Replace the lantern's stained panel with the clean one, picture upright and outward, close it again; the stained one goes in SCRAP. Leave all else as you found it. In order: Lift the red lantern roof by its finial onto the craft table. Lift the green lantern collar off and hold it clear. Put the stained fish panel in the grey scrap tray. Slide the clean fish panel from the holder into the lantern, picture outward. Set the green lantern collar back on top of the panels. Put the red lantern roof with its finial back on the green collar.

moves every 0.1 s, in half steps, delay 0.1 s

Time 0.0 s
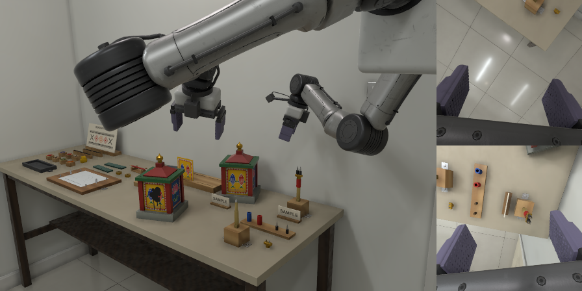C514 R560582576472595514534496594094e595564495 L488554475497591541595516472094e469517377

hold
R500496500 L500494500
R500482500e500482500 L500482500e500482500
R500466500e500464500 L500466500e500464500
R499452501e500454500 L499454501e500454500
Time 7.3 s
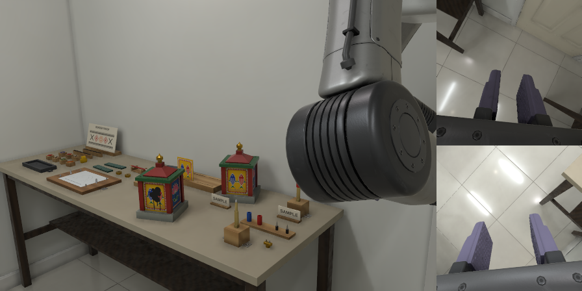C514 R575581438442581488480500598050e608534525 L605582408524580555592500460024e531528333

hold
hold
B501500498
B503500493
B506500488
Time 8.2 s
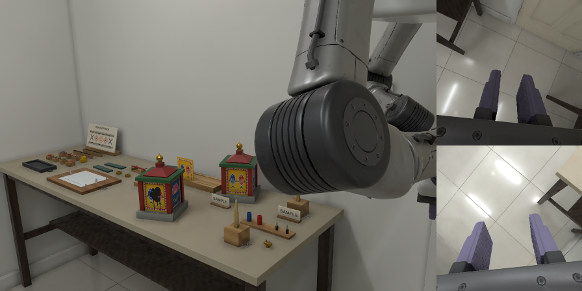C514 R573581443441581491486500599050e610534527 L601581410527581553589500455024e524529339

B519502466
B522502461
B525503456
B528504452
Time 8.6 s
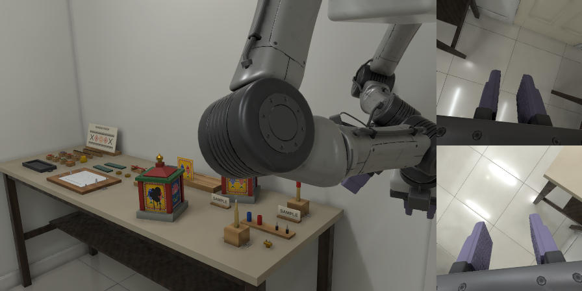C514 R568581451441581498496500600050e614534530 L592581416532581550584500445024e509529352

B532506449
B536508446
B539510442
B542513438
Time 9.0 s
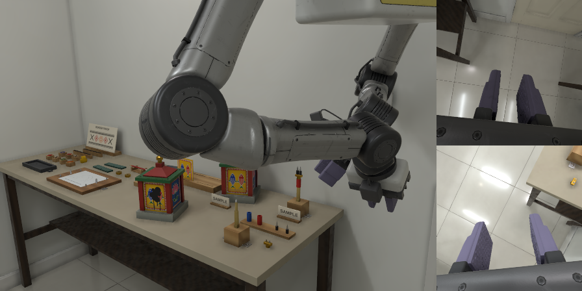C514 R559581464441581507512500599050e618534535 L578581425540581544574500433024e487529375

B545517435
B548520433
B551524430
B552528427
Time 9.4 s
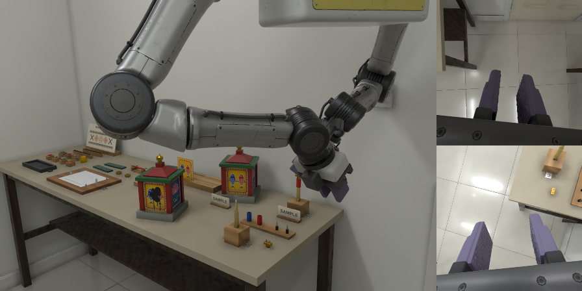C514 R547581481444581519532500595050e619534539 L558581440547581535559500420024e460529408

B554533425
B554538424
B554543422
B554547421
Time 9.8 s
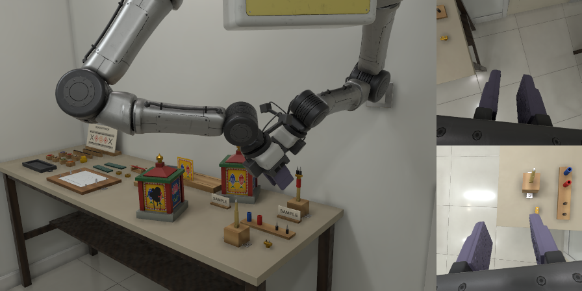C514 R532581503449581531552500585050e616534543 L533581460554581524540500408024e432529450

B552551420
B549555419
B546559418
B543563418
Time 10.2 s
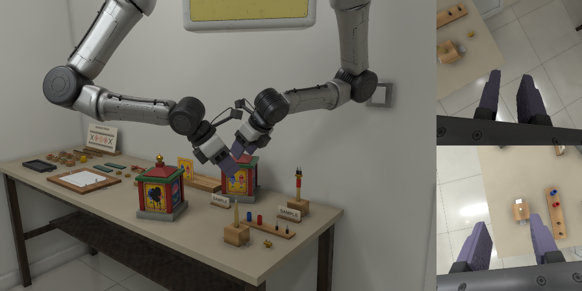C514 R514581525458581542571500570050e607534544 L505581483558581510516500401024e405529499

B540565418
B535566419
B530567419
B525567421
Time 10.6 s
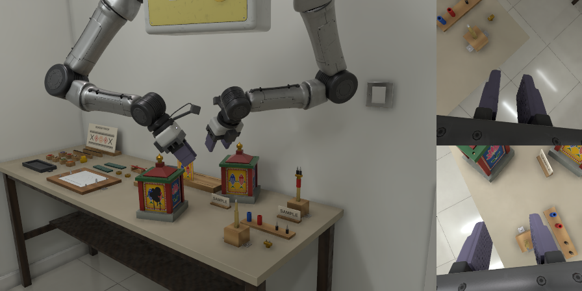C514 R497581547470581551586500550050e591534544 L477581509559581495492501400024e385529549

B520567421
B516565422
B511563424
B507560427
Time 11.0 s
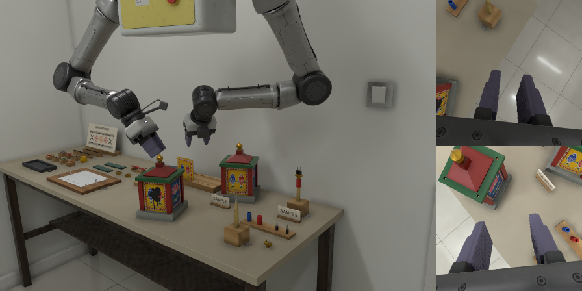C514 R480581565483581557596500529050e572534540 L453581533556581482468500405024e373529594

B504556430
B500552432
B497549434
B496545437
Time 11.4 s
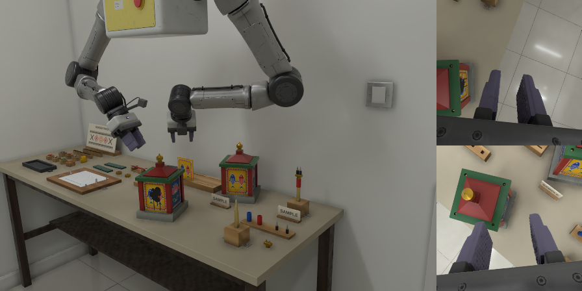C514 R467581578495581559600500508050e552534535 L433581552551581470449500414024e369529631

B494541441
B493536445
B492533448
B492528451
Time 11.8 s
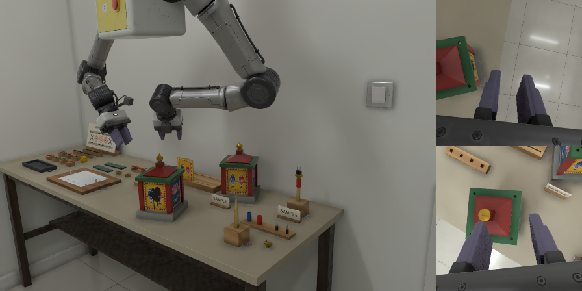C514 R458581587506581559600500490050e533534530 L420581567545581461435500424024e370529657

B492525455
B492521460
B492518465
B494515468
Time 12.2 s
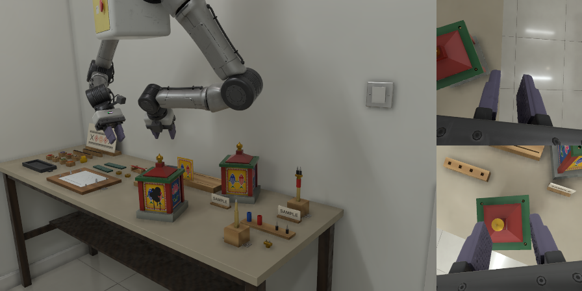C514 R452581592513581558597500477050e518534526 L412581577540581456425500433024e375529674

B495513472
B495510478
B495507483
B497505487
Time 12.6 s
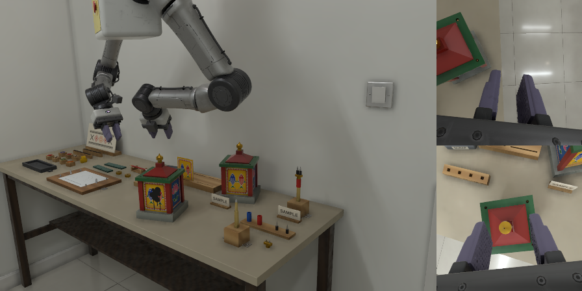C514 R449581594518581557595500470050e510534523 L408581582536581453420500439024e379529683

B499504491
hold
hold
hold
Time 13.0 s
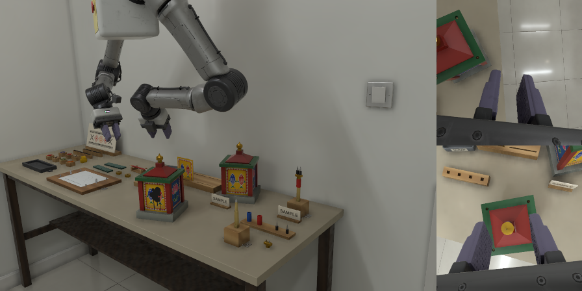C514 R449581594519581556595500468050e507534522 L407581584535581452419500441024e381529685

hold
hold
R492512512
R486526524501498499500
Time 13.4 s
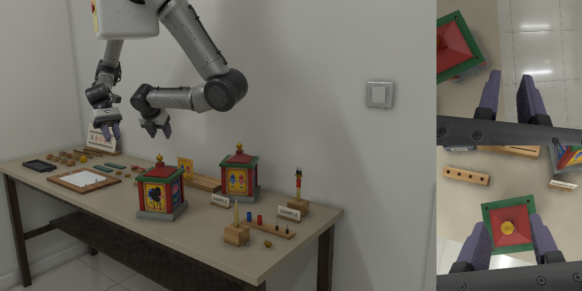C514 R449582594519581556595500468050e507534522 L407581583535581452419500441024e380529685

R487544521e477516508
R494556508e467520482
R499562501e468518478
R499562501
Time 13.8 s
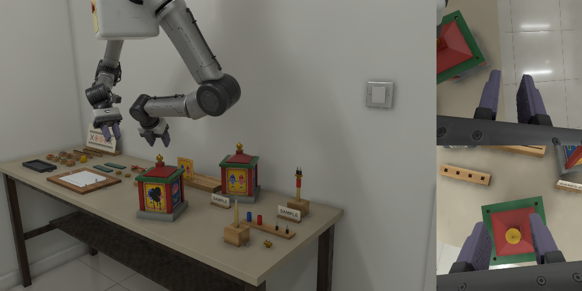C514 R447592598519580557595500469050e501538523 L407581583535581452419500441024e380529685

R500560500
R499556499
R499548499
R500536500
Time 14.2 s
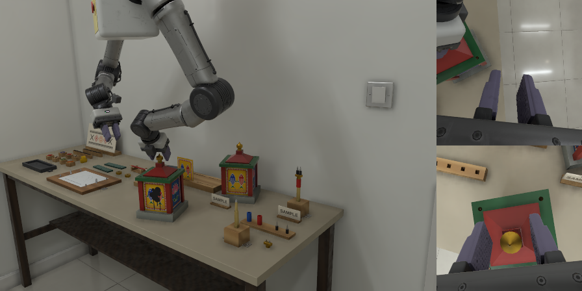C514 R447605598519580557595500469050e497540522 L407581583535581452419500441024e380529685

R500520500 L501500501
hold
R501500501
R501500501500500500460
R500500500500500500460
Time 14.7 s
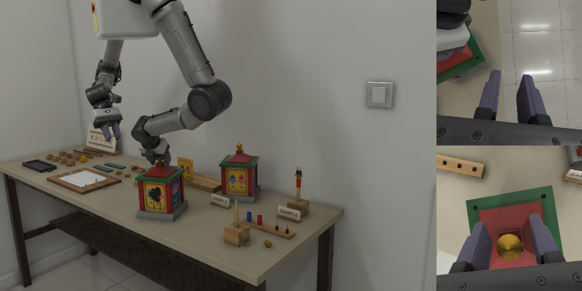C514 R447608598519580557595500469050e495541522 L407581584535581452419500441024e381529685

R500500500500500500460
R500500500500500500460
R500500500500500500463
hold
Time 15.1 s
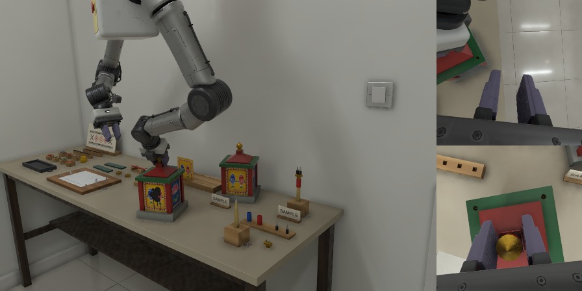C514 R447608598519580557595500469028e495541522 L407581584535581452419500441024e381529685

hold
hold
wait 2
R500480500
R504460499
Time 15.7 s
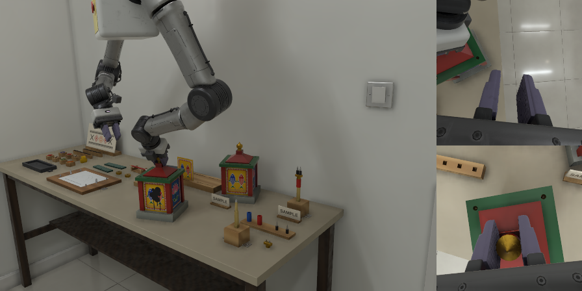C514 R447608598519580557595500469025e495541522 L407581584535581452419500441024e381529685

R517452492
R535454481
R561462468500502500500
R582472459500506500500
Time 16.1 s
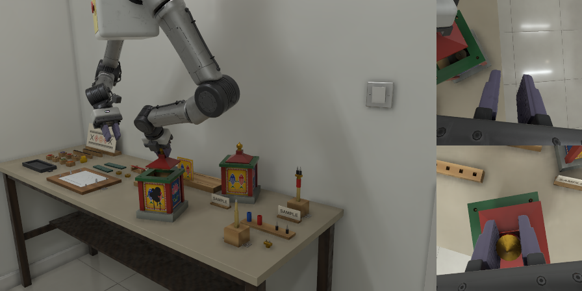C514 R452598595519580557595500469025e500538519 L407581584535581452419500441024e381529685

R594490454500508500500
R595508452500512500500e544454445
R592532455500514500500
R584556458500516500500
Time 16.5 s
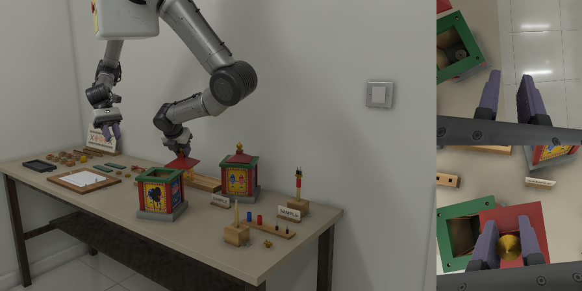C514 R472598585523580555592500462025e511528507 L407581584535581452419500441024e381529685

R568574464500518500500
R555588471500518500500
R543596479499520499500
R532602481499522499500
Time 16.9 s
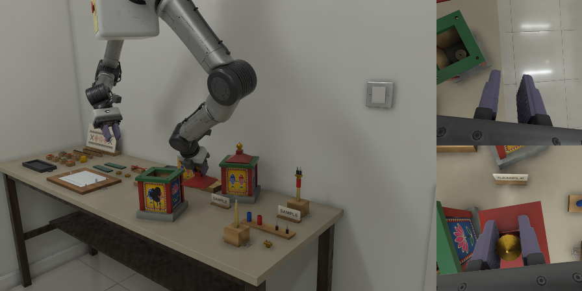C514 R486615578530580552587500450025e510527501 L407581584535581452419500441024e381529685

R520602487500522500500
R513598491500520500500e446542539
R507582496500516500500e455536542
R501564499500510500500
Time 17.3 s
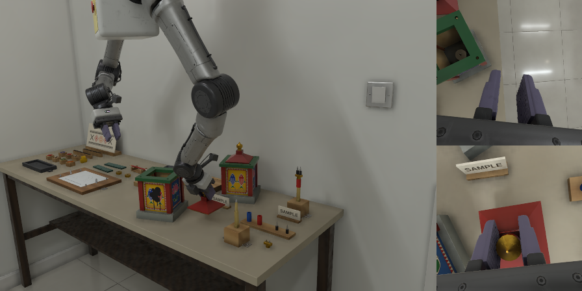C514 R491637576538580547578500437025e499536506 L407581584535581452419500441024e381528685

R500546497499506499500
R501532499499502499523
R500518500499500501500
R500506500
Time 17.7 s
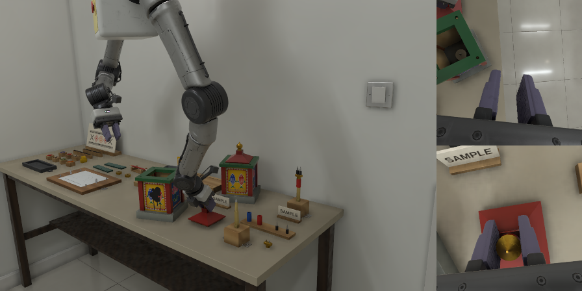C514 R491646576540580545575499434025e492541513 L407581584535581452419500441024e381529685

hold
hold
hold
hold
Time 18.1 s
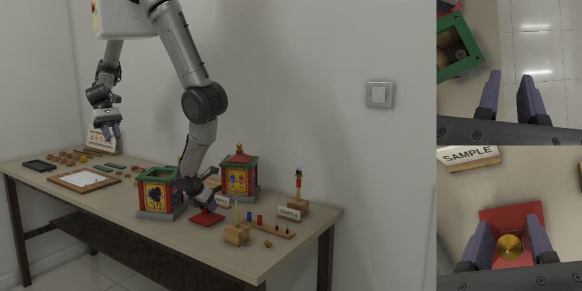C514 R491647576539580545575500434047e491542513 L407581584535581452419500441024e381529685

hold
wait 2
R501482499
R500464500
R501450499
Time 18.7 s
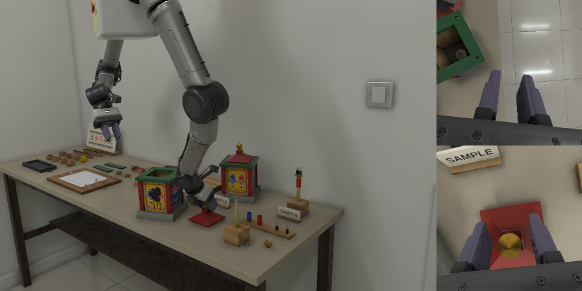C514 R491644575539580545575500434048e492541512 L407581584535581452419500441024e381529685

R499440501
R493430504500496500500
R484424509501490499500
R470424520501482499500e536474486
